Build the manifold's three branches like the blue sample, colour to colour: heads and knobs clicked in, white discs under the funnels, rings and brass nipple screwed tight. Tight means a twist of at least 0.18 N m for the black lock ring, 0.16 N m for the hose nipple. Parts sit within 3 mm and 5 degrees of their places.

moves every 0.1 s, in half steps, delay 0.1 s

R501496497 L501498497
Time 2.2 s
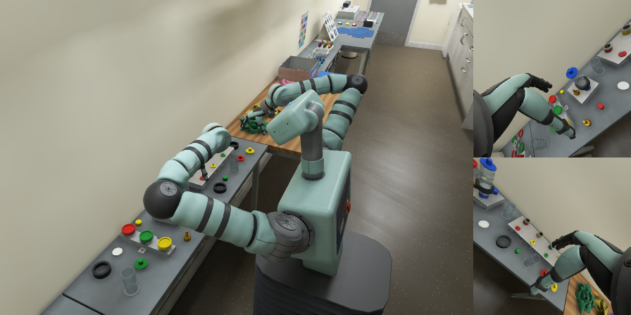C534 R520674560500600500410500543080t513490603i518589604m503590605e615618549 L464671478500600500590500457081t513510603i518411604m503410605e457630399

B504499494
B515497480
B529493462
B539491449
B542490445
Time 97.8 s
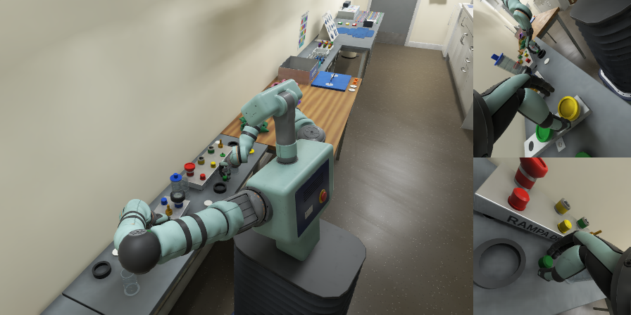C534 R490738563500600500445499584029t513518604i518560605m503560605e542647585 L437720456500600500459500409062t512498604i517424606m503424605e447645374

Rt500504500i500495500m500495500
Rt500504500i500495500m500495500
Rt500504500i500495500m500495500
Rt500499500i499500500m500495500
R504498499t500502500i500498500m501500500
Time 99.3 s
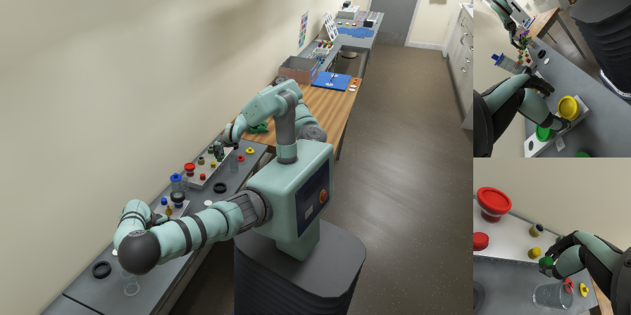C534 R483716576500600500447500585017t513523605i518553606m503553606e553634585 L437720456500600500459500409062t512498604i517424606m503424605e446645374

R522504594t501510498e544512512
R520510578500502500500t501511497m500496498e529516509
R515518550i499492497
R508520525t501511497
R503512509
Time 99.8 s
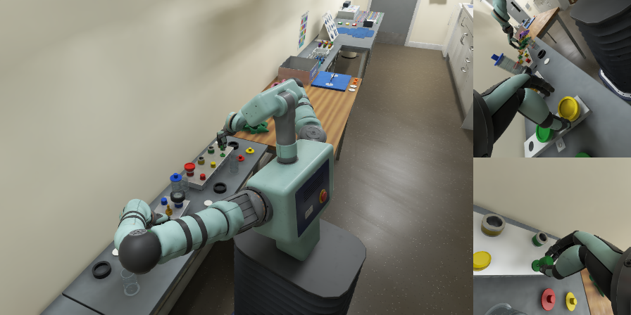C534 R487718598501600499449501586016t513524605i518553606m503553605e564637588 L437720456500600500459500409062t512498604i517424606m503424605e447645373

Rt501512497
hold
hold
hold
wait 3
R500510500
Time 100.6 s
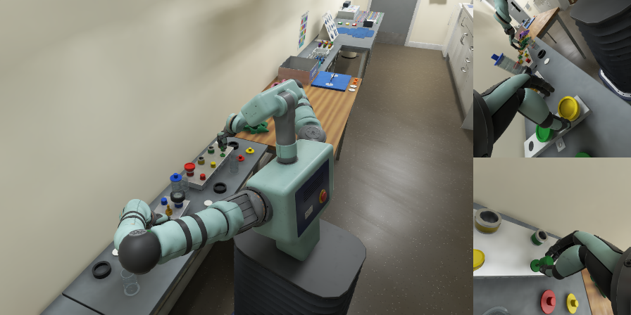C534 R487720599501600499449501586016t513524605i518552605m503553605e564639589 L437720456500600500459500409062t512498604i517424606m503424605e447645373

R500522500
R500524500
R500520500
R502510499
R504502499
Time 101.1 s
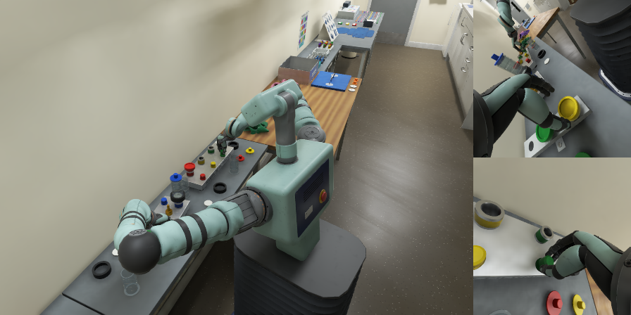C534 R486726600501600499449501586016t513524605i518553605m503553605e562641589 L437720456500600500459500409062t512498604i517424606m503424605e447645373

hold
hold
R502500499t501515495i499490497m500494498
R502502499t503526490i499483494m501491497
R502506499t504535482i499476489m501487494
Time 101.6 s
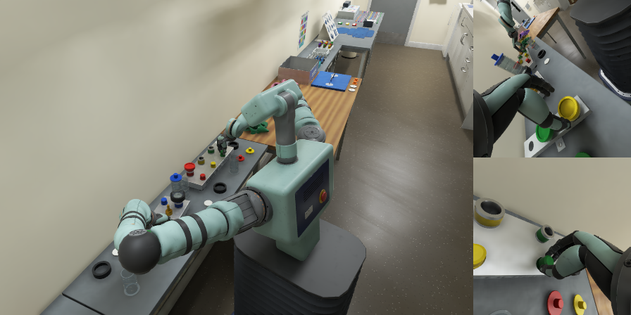C534 R486726600501600499449501586016t513524604i518553605m503553605e561642589 L437720456500600500459500409062t512498604i517424606m503424605e447645373

R502508499
R502512499m501486494
R504518499i500476488
R504522501
R504526501
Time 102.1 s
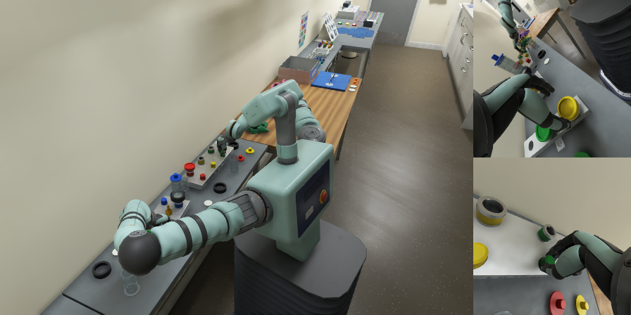C534 R486728600500600500449500586013t514526604i517552605m504553605e561643589 L437720455500600500459500409062t512498604i517424606m503424605e446645374

R504524501
Rt503534483i499478490m500488495
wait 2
R506510500t502529486i498482492m500490496
R506504500t501526489i498485494m500491497
R504496501t500522492i498486495m500492498
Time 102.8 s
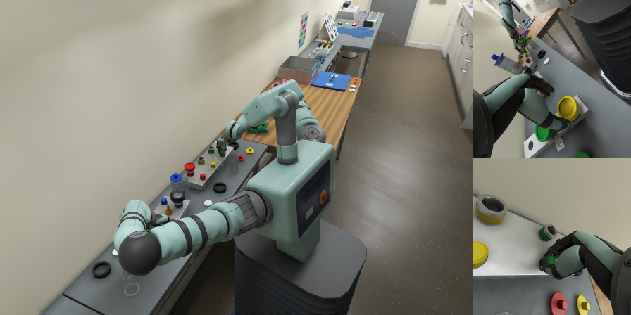C534 R486728600500600500449500586013t515526604i519550605m504552604e560644590 L437720456500600500459500409062t512498604i517424606m503424605e446646374

R506492500t500520493i498488496m500493498
R506488500t500519494i498488496
R504486501t500518494
Rt499517494i499488495m501493497
Ri499489496
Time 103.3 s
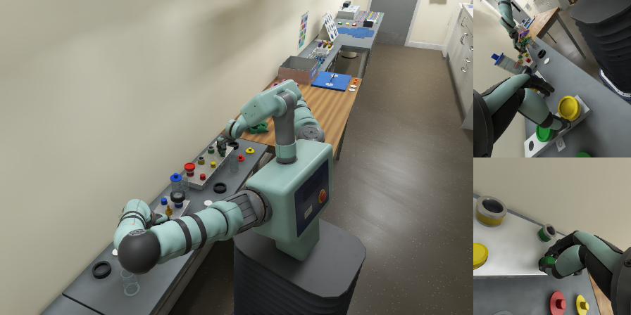C534 R486728600501600499449501586014t515525605i518551605m503553605e561643589 L437720456500600500459500409062t512498604i517424606m503424605e447645373

Rt499516495m500494498
Ri498490496
Rt499512496i499492497m500495498
Rt500504499i500497499m501498499
R504492501t500499500i501500500m501500500
Rt500499500i500501500m500501500
Rt500498500i500502500m500502500
Rt500498500i500502500m500502500
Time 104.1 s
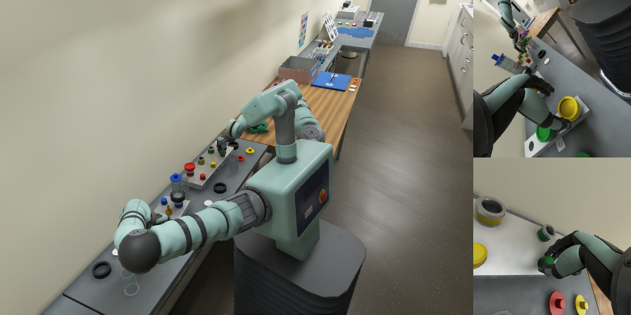C534 R486727600500600499449501586018t516523605i519553606m504554606e561643589 L437720456500600500459500409062t512498604i517424606m503424605e447645373

R502496499t499495499i500506499m500505499
Rt498493499i499510499m500507499
Ri499507500
Rt498497500
R504494501 L502500499
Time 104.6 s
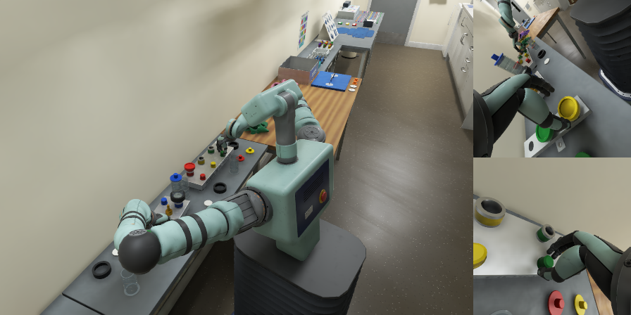C534 R486727600501600499449501586032t514517604i518562605m504561605e561643589 L437720456500600500459500409062t512498604i517424606m503424605e447645374

R511474502501504502500 L504516501
R522456507501508502500e521474495 L506534500
R540462524500516500500 L506538498
R553476543500524500500 L504532499t500496500i500501500m500503500
R543488570500530500500 L504520499t500494500i500504500m500505500
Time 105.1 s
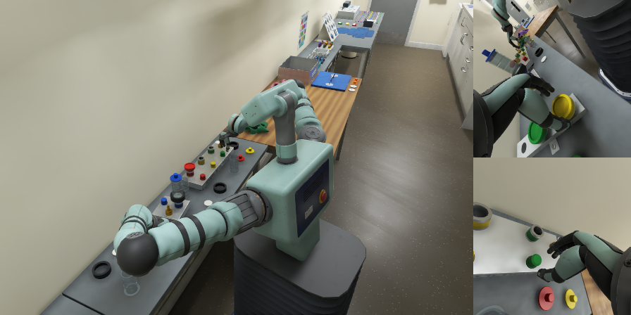C534 R491720602500600500455500589034t513516604i518563606m504562605e567639589 L437727456500600500459500409062t512498604i517424606m503424605e445648374

R524496587500532500500 L503510501t500494500
R504504592502530499500 Lt500494500i500504500m500505500
R490508588502528499500 Lt500495500i500504500m500505500
R483510578502528499500 L501498497t500495500i500504500m500505500
R480508564502524499500e438520498 Lt500501500i500504500m500505500
